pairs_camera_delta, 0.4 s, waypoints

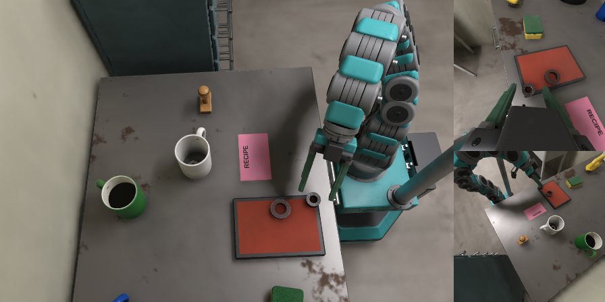R 200 87 807, -17 85 49, -95 -28 16, 56. Camera 1727, -3 -41 -91

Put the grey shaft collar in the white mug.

position x=-1 y=+20 z=+28
